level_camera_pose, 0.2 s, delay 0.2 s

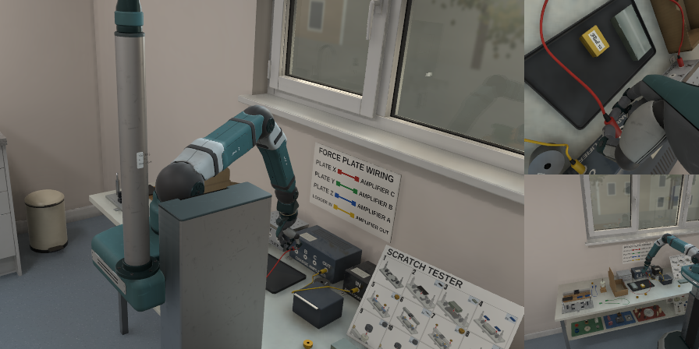R 171 903 1629, 58 79 -20, -51 54 66, 2, tips 18 35 106, 19 58 107, 6 45 63. Base. Camera 1012, 2 36 93, 100 -6 0
R543726657558579480449554566002t500500500i500500500m500500500 B500500500

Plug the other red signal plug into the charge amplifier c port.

R552740659558579479447556563000t501507497i501493496
